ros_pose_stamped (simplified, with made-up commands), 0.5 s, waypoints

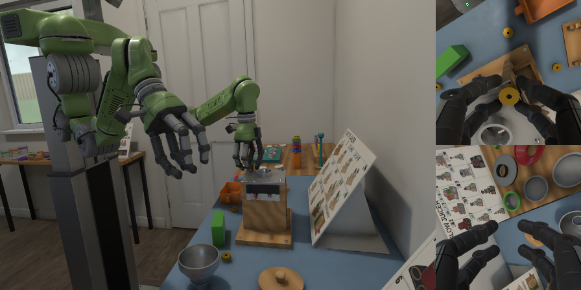R 513 -430 329, 52 -28 -81, -72 38 -59, 24, tips 18 -20 146, 18 20 147, -18 20 146, -18 -20 147. L 551 -5 193, 1 0 -100, 49 87 0, 16, tips 19 16 146, 18 -16 147, -18 -16 147, -18 16 147. Base. Camera 699 -873 466, -27 94 -21, 96 26 -8
right_pose: {position: {x: 0.5129, y: -0.4296, z: 0.3293}, orientation: {x: -0.491, y: 0.815, z: -0.265, w: 0.157}}
right_gripper: {position: 0.0236}
right_thumb: {thumb_x: 0.0185, thumb_y: -0.0199, thumb_z: 0.1464}
right_index: {index_x: 0.0184, index_y: 0.0197, index_z: 0.1468}
right_middle: {middle_x: -0.0184, middle_y: 0.0203, middle_z: 0.1465}
right_ring: {ring_x: -0.0184, ring_y: -0.0200, ring_z: 0.1466}
left_pose: {position: {x: 0.5512, y: -0.0052, z: 0.1930}, orientation: {x: 0.253, y: 0.968, z: 0.001, w: 0.003}}
left_gripper: {position: 0.0158}
left_thumb: {thumb_x: 0.0185, thumb_y: 0.0162, thumb_z: 0.1465}
left_index: {index_x: 0.0184, index_y: -0.0156, index_z: 0.1468}
left_middle: {middle_x: -0.0184, middle_y: -0.0158, middle_z: 0.1465}
left_ring: {ring_x: -0.0184, ring_y: 0.0164, ring_z: 0.1466}
base: {forward: 0.0000, left: 0.0000, turn_left: 0.000}

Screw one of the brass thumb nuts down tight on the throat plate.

right_pose: {position: {x: 0.5128, y: -0.4297, z: 0.3293}, orientation: {x: -0.492, y: 0.814, z: -0.266, w: 0.156}}
right_gripper: {position: 0.0238}
right_thumb: {thumb_x: 0.0185, thumb_y: -0.0198, thumb_z: 0.1468}
right_index: {index_x: 0.0184, index_y: 0.0199, index_z: 0.1471}
right_middle: {middle_x: -0.0184, middle_y: 0.0202, middle_z: 0.1468}
right_ring: {ring_x: -0.0184, ring_y: -0.0203, ring_z: 0.1467}
left_pose: {position: {x: 0.5516, y: -0.0052, z: 0.1935}, orientation: {x: -0.342, y: 0.940, z: 0.000, w: 0.002}}
left_gripper: {position: 0.0095}
left_thumb: {thumb_x: 0.0185, thumb_y: 0.0122, thumb_z: 0.1465}
left_index: {index_x: 0.0184, index_y: -0.0111, index_z: 0.1468}
left_middle: {middle_x: -0.0184, middle_y: -0.0118, middle_z: 0.1465}
left_ring: {ring_x: -0.0184, ring_y: 0.0124, ring_z: 0.1466}
base: {forward: 0.0001, left: -0.0001, turn_left: -0.001}
